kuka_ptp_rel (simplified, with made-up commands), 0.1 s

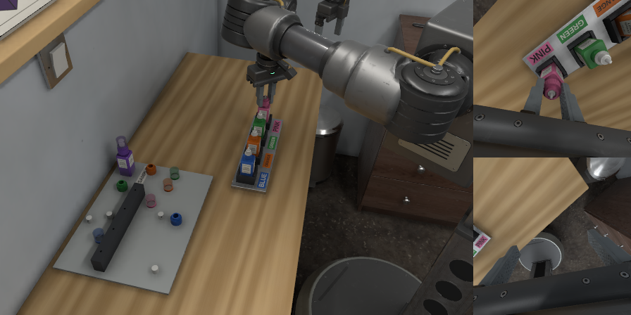R joints 107 33 -112 99 -76 12 155, 541 -265 204, 0 0 -100, 0 -100 0, 110. L joints 92 1 -108 77 -73 6 148, 544 33 103, 0 0 -100, 33 94 0, 26. Torso joints 763. Base. Camera -69 847 815, 48 -55 -68, -73 -68 3

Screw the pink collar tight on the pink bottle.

R: PTP_REL {A1 -0.42, A2 0.03, A3 -0.12, A4 -0.01, A5 0.30, A6 -0.39, A7 0.00}
L: PTP_REL {A1 0.48, A2 -0.32, A3 -1.69, A4 0.10, A5 1.58, A6 0.79, A7 -3.95}
L: GRIP(16.2)
SET_torso({t1 3.9})
